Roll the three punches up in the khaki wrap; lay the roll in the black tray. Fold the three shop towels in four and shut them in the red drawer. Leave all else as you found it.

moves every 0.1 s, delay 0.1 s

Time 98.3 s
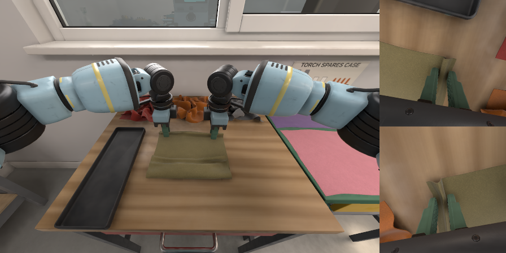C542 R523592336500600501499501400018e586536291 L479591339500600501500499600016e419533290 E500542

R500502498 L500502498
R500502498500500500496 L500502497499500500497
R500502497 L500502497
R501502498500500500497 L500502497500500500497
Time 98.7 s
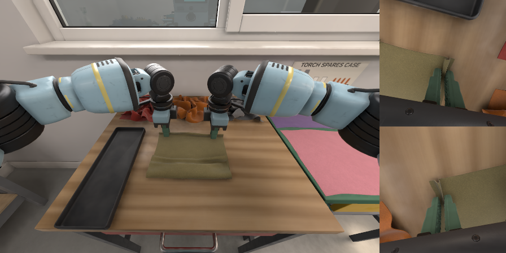C542 R523592335500600500499500400003e586536290 L479591338500600500500500600007e418533290 E500542

R501502498
R501502498 L500502498
R500502497 L499502498
L499502497
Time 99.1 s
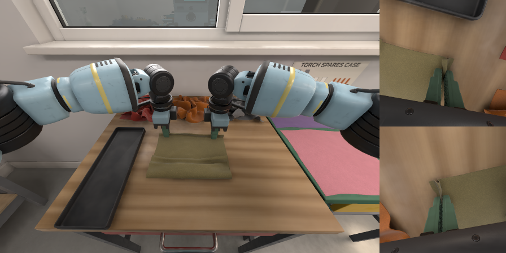C542 R523592334500600501499501400003e587536290 L479591337500600501500499600007e417533290 E500542

R500502499
hold
L500502500
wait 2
R500497498 L500497498
R500492496 L500492496
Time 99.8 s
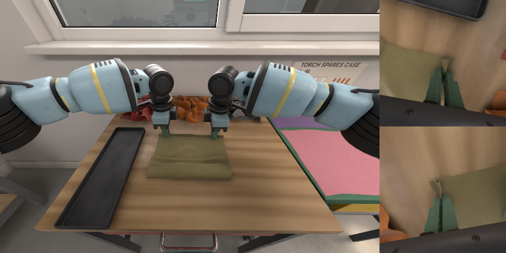C542 R523592334500600500499500400003e587536290 L479591337500600501500499600006e417533290 E500542

R500486495 L500486495
R500483494e502487498 L500483494
R500482493e502487498 L500482493
R500482492 L500483492
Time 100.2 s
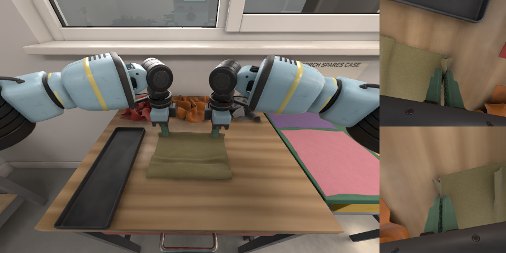C542 R523586331500600501499501400003e588532289 L479585334500600501500499600006e416530289 E500542

R500481489 L500482490e496488497
R500480487 L500480487e495485496
R500479484 L499479484
R499479482 L500479481
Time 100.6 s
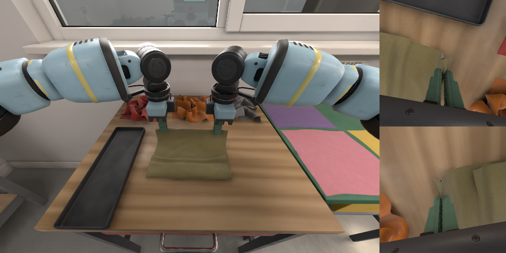C542 R523577326500600501499501400003e591527288 L479576328500600501500499600006e413525287 E500542

R500483480499500499500 L500482480
R500484480 L500484480
R499487479 L500487478
R499490479500500500500 L500489478
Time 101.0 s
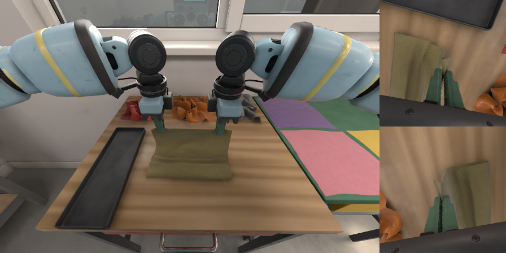C542 R523570318500600500499500400003e593524286 L479569320500600501500499600006e410521285 E500542

R500492479501500500500 L500491477501500500500e491492494
R500492478502500500500e508492494 L500492476e490490493
R500494477e508491494 L500494477501500500500
R500497478501500500500 L500496477502500500500
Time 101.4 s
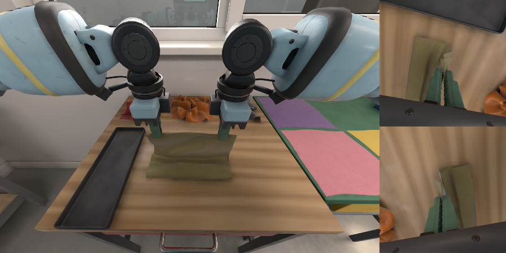C542 R523566308500600503499503400003e596520284 L479565310500600502500498600006e406517282 E500542

R499501480501500500500 L500500477
R499504480501500500500 L500504478501500500500
R500508480501500500500 L500508479501500500500
R500511480501500500500 L500511479501500500500
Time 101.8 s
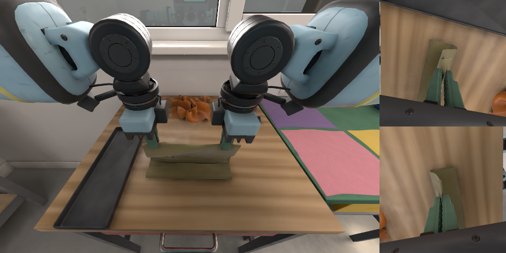C542 R523566299500600505499505400003e598520283 L479565300500600505500495600006e403516281 E500542

R500512481501500500500 L500512480501500500500
R500513483501500500500 L500513482501500500500e495499498
R500514485501500500500 L500514483501501500500e497500499
R499514486502500500500 L500514484502501500500
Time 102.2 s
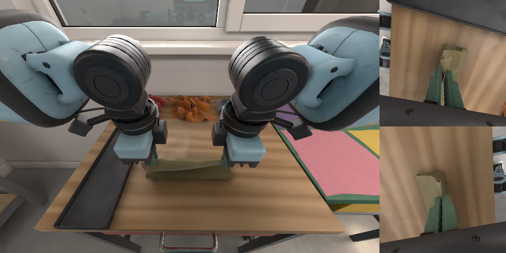C542 R523572291500600507499507400003e600522283 L479571292500600507500493600006e401517280 E500542

R499515486 L500515485502500500500
R500516488502500500500 L500516487
R500516489 L500516489501500500500
R500515491 L500515490
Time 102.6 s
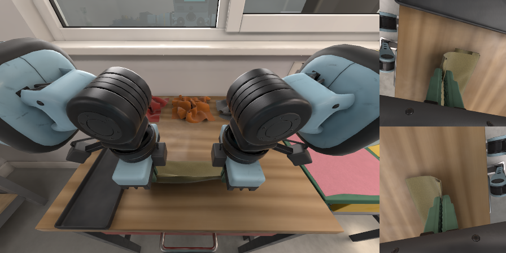C542 R523579286500599510499510401003e600525283 L479578286500600509501491600006e401520281 E500542

R500514493 L500514491
R500514494 L500513493
R500512495 L500512494
R500509496e497502501 L500509496
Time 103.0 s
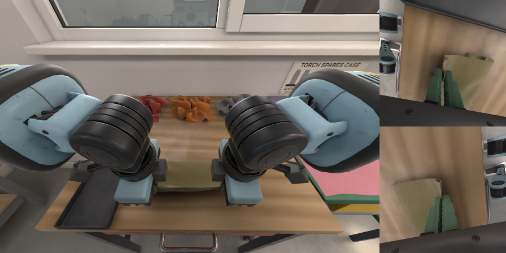C542 R523585282500599510499510401003e599528284 L479584282500599510501490599006e402523282 E500542

R499505498e498497500 L500505498e501499500
Re499499500 Le501495499
hold
L500501500500500500500
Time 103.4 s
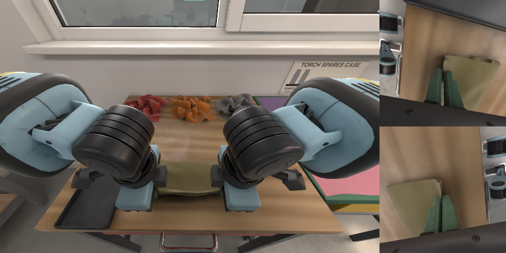C542 R522587282500599510499510401003e599527285 L479586281500599510501490599006e402523282 E500542

hold
R500500500501500500507 L499500500500500500503
L500500499
R500501499500500500511 L500501499500500500511
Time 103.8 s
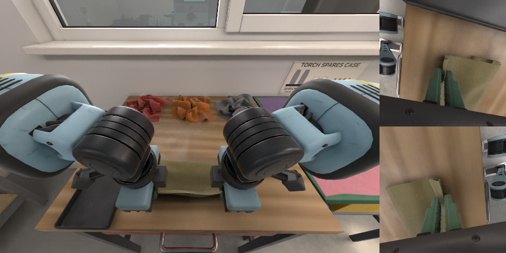C542 R522587282500599511499511401009e599527284 L478586281500599510501490599008e402523282 E500542

R500501498 L500501498
R500502498500500500506 L500501498500500500507
R500501498 L500501499
L500501499
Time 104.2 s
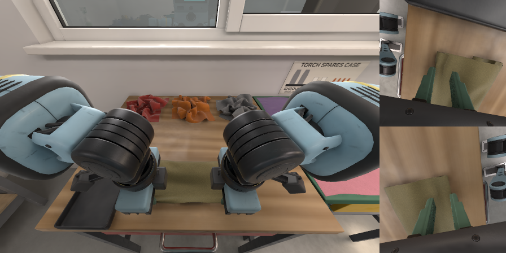C542 R522588281500599511499511401025e599528285 L478587280500599510501490599025e402523282 E500542

R500500500
hold
hold
R501496499 L500495500500500500503
R502491499499501500503 L500490500500500500506
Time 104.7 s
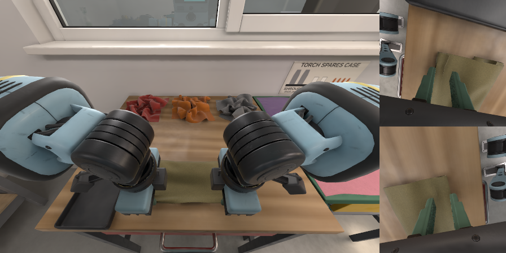C542 R522588281500599511499511401025e599527284 L478586280500599510501490599027e402522282 E500542

R503487499 L501486500
R503486499499501500505 L501486500499500500504
R503486499499502500500 L501487500
R504488500499502500500 L501489501499500500508
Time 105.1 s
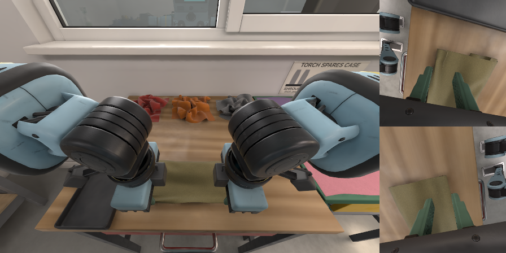C542 R524582280500600509497509400030e600525283 L479581280500600510501490600035e402520281 E500542

R506491501499503500500 L503493502499500500500
R508493503499505500500 L505495505499500500509
R511494506499507501500 L507497509498500500500
R514494508499509501503 L508498512498500500507
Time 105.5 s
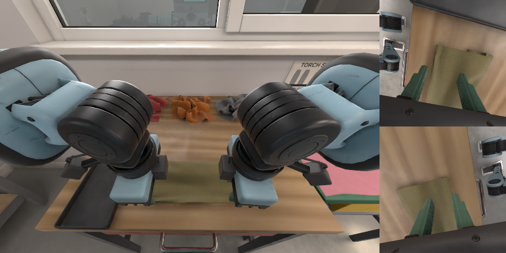C542 R526578281500600508491508401030e604524281 L480577282500600508501492600052e403519282 E500542

R517495510498510501500 L510499512
R519495512498512501500 L511499512499500500505
R520495513498513500500e518499488 L511500512498500500500
R521495514499514500503e517497487 L512501511498500500504
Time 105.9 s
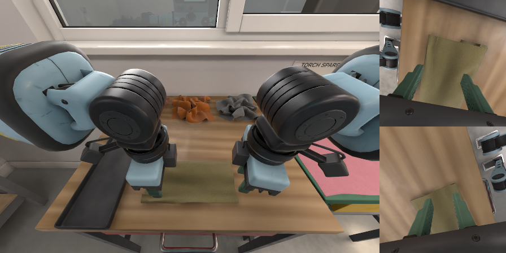C542 R534576286500600505475505403033e612524276 L485577287500600505501495600064e408520284 E500542

R522496515499514500500 L513503510
R523497516498514501500 L514504511499500500504
R522497516498515501500 L515504511
R521497516499515500500 L515504511499500500503
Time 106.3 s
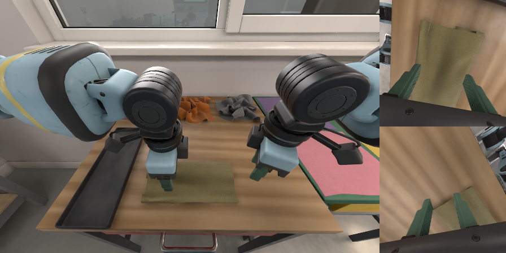C542 R545574294500600502452502412036e619525271 L491579292500600503501497600072e414522287 E500542

R521497515499514500500 L515504510499500500500
R520497514499513500503 L514505510499500500503
R517498512499511500500 L513505509
R515498511499510500500 L512504508499500500500e513501503
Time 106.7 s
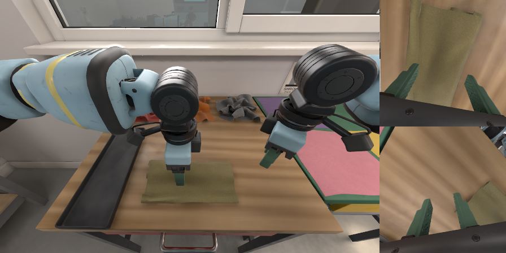C542 R553573299500600501437501422039e623527267 L497581296500600501501499600078e421524289 E500542

R512498509499508500500 L510503507e511500502
R509498507500506500500 L507502505e506500501
R505499504e501499498 L504502502
hold
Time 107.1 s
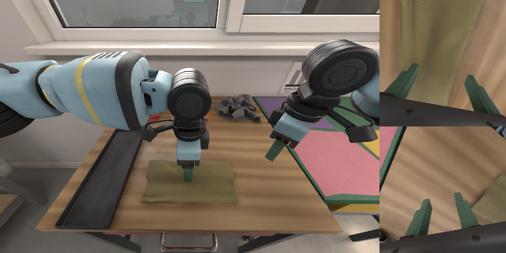C542 R557572302500600500429500430039e624526265 L501581299499600500501500600078e424523290 E500542

R500499500500500500500 L500499500
hold
L500501500
L500503500
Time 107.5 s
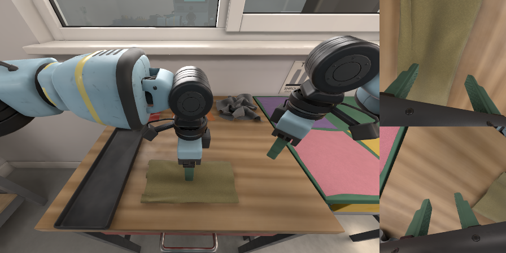C542 R558572303500600500429500430039e624526265 L501581299500600500501500600078e424523290 E500542

L500506500
L500508500
L500510500
L500510501
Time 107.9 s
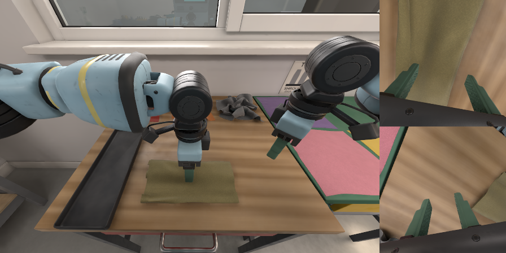C542 R558572303500600500429500430039e624526265 L501584299500600500501500600078e424525290 E500542

L500511500500500500497
L500510500
L500509500
L500508500
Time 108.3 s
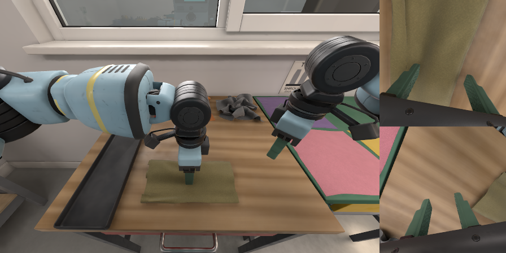C542 R558572303500600500429500430039e624526265 L501588299500600500501500600075e424527291 E500542

L500506500
hold
hold
hold
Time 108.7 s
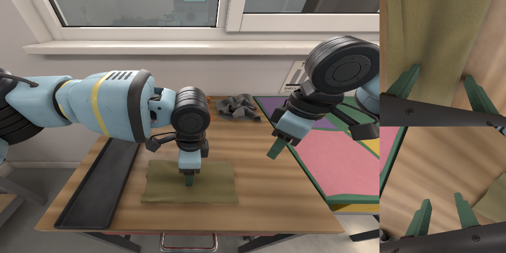C542 R558572303500600500429500430039e624526265 L501590299500600500501500600075e424528291 E500542

L500500500500500500491
hold
hold
hold
L500500500500500500486
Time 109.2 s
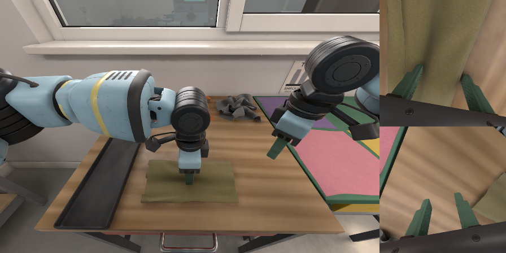C542 R558572303500600500429500430039e624526265 L501590299500600500501500600066e424528291 E500542

hold
L500500500500500500497
L500500500500500500490
L500500500500500500490
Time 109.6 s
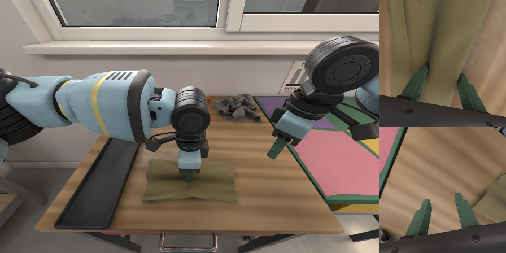C542 R558572303500600500429500430039e624526265 L501590299500600500501500600044e424528291 E500542

L500501500500500500490
hold
hold
L500500500500500500490
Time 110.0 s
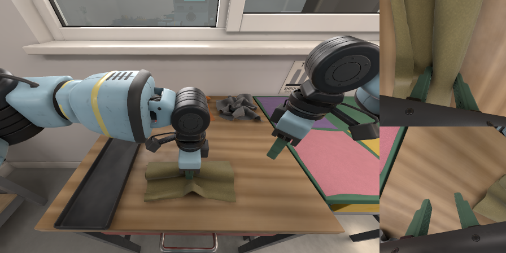C542 R558572303500600500429500430039e624526265 L501590299500600500501500600035e424528291 E500542

L500500500500500500490
L500500500500500500490
hold
hold
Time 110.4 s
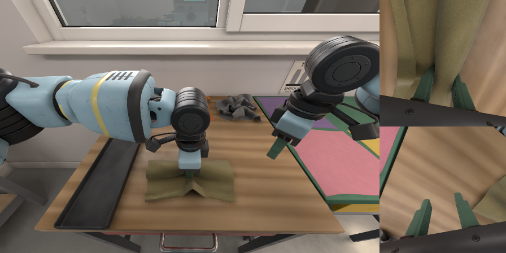C542 R558572303500600500429500430039e624526265 L501590299500600500501500600029e424528291 E500542

hold
hold
hold
hold
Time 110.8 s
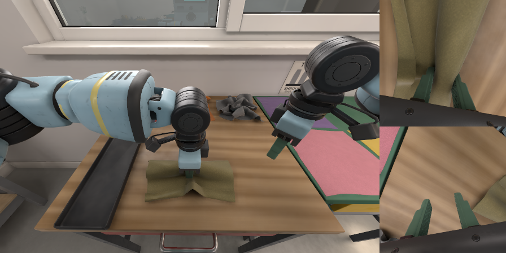C542 R558572303500600500429500430039e624526265 L501590299500600500501500600029e424528291 E500542

hold
hold
hold
hold
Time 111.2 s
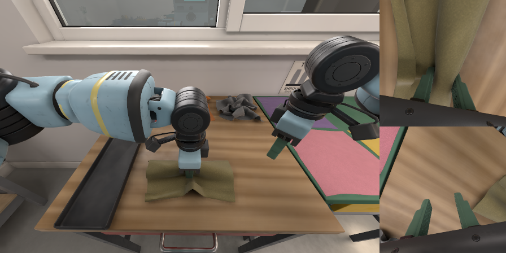C542 R558572303500600500429500430039e624526265 L501590299500600500501500600029e424528291 E500542

hold
hold
hold
hold
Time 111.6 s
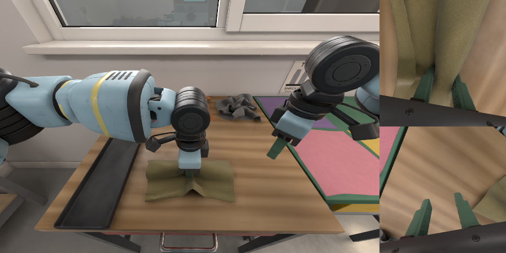C542 R558572303500600500429500430039e624526265 L501590299500600500501500600029e424528291 E500542

hold
hold
L500495500
L499489500500501500500
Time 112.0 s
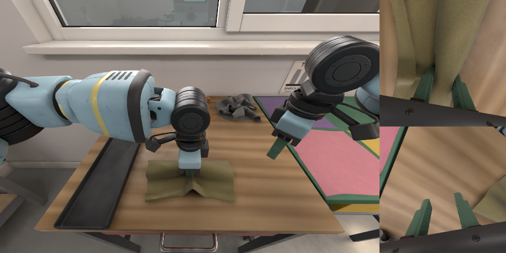C542 R558572302500600500429500430039e624526265 L501590299500600500501500600028e424528291 E500542

L499484501
L500483500500502500490e499488498
L500481501500503500490
L500481500500503500491
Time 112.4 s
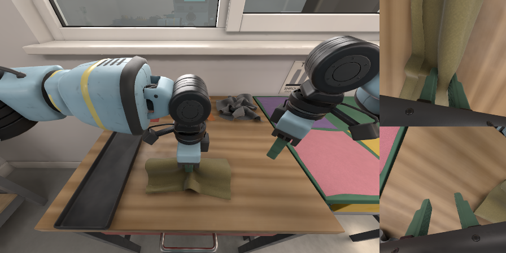C542 R558572303500600500429500430039e624526265 L501582299500600500505500600017e424524290 E500542

L499483500500502500491
L499484501500503500491
L498487501500505500500
L496490501500507500500
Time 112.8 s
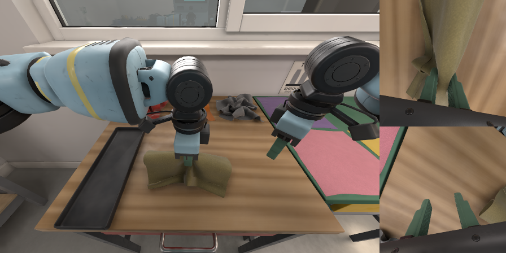C542 R558572303500600500429500430039e624526265 L500576299500600500509500600017e423521289 E500542

L494492501499510500500
L492492501499513500500
L490493502500515500500
L488494502500517500500e489498497
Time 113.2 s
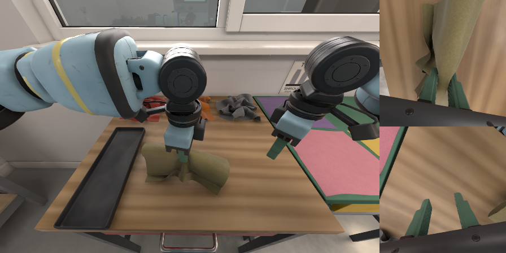C542 R558572303500600500429500430039e624526265 L497573300500600500528500596017e420521288 E500542

L486494502500518500500e487497496
L486494502500518500500
L486495502500519500500
L487496502500519500500
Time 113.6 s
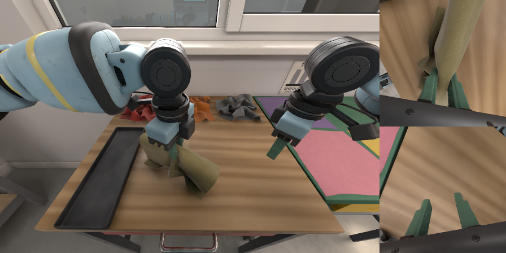C542 R558572303500600500429500430039e624526265 L491571301500600500553500585017e415521287 E500542

L487497502500518500500
L488498501499517500500
L489499501499517500500
L489499502500517500500
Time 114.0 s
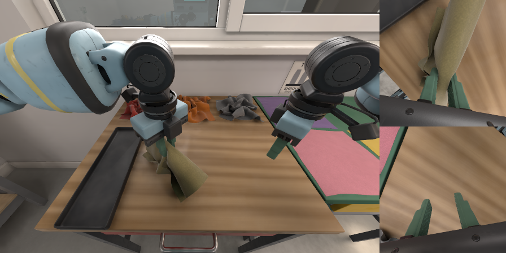C542 R558572303500600500429500430039e624526265 L485570302500600500576500565017e410524286 E500542

L488499502500517501500e489500496
L488499502500517501500
L489499502500517500500
L489499502500517500500
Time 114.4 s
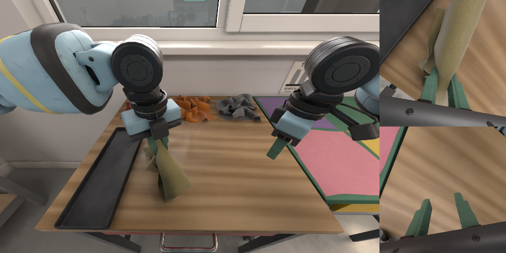C542 R558572303500600500429500430039e624526265 L480570303500600500590500543017e406525285 E500542

L488499501500518500500
L488499501500517500500
L490499501500516500500
L490499502499515500500
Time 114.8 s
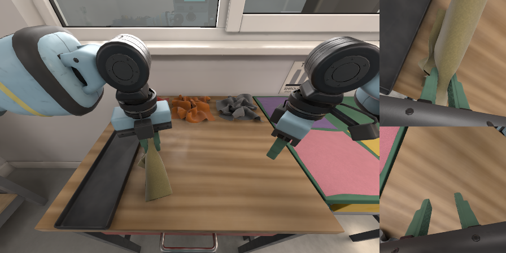C542 R558572303500600500429500430039e625526265 L476570303500600500598500521017e401527283 E500542

L491500501499514500500
L492500501500512500500e492499496
L494499501500509500500
R500500499 L495498500500507500500
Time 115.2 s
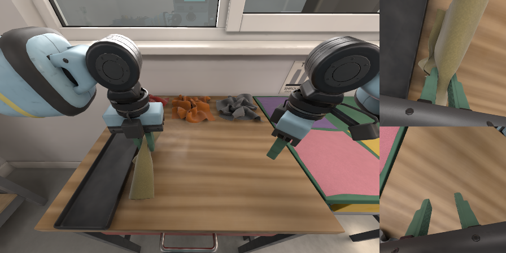C542 R558572302500600500429500430039e625526265 L472570304500600500600500503017e399527282 E500542

L498499500500504500500
hold
L500499500
hold
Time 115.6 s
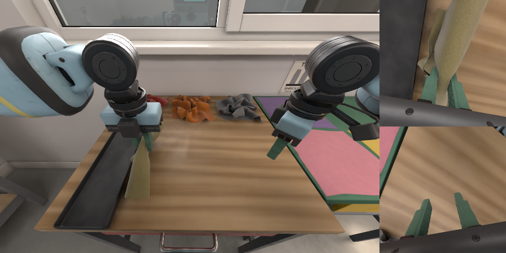C542 R558572302500600500429500430039e625526265 L471570304500600500600500500017e398527281 E500542

hold
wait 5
L495502500
L490505500
L487508500
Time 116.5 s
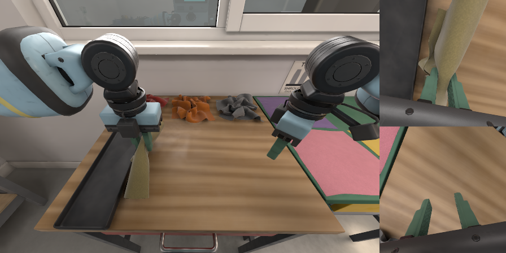C542 R558572302500600500429500430039e625526265 L469571304500600500600500500017e396528280 E500542

L486509500
L485508500
L484506500
L484505500
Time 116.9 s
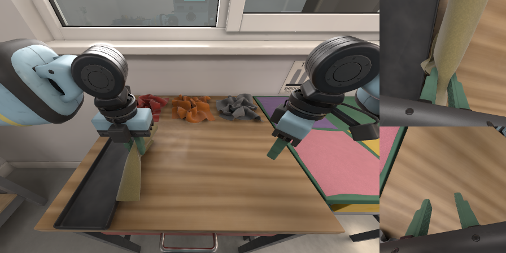C542 R558572302500600500429500430039e625526265 L464575304500600500600500500017e391531277 E500542

L485503500
L485502500
L485501500
L484501500e490498491
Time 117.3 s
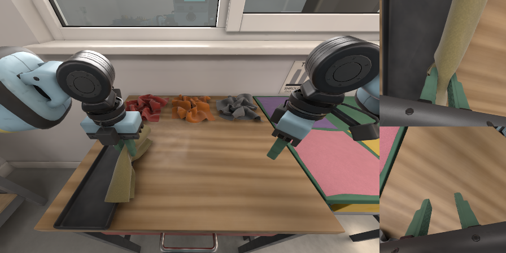C542 R558572302500600500429500430039e625526265 L457576304500600500600500500017e385533274 E500542

L485501500
L485501499
L485502499
L486502500
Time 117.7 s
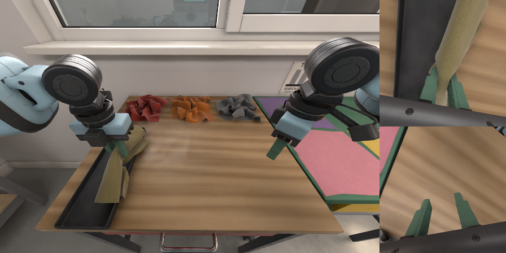C542 R558572302500600500429500430039e625526265 L450578304500600500600500500017e380534270 E500542

L486502500
L487503500
L487503500
L488504500
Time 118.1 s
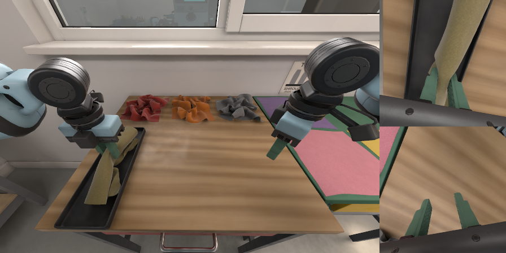C542 R558572302500600500429500430039e625526265 L444579304500600500600500500017e377535266 E500542

L489504500
L490505500
L491506499
L493506499
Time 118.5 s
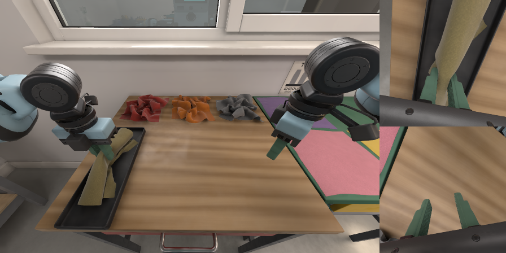C542 R558572302500600500429500430039e625526265 L439582304500600500600500500017e374537263 E500542

L495506500
L498506500500500502500
L501507500500500503500
L503508500500501505500
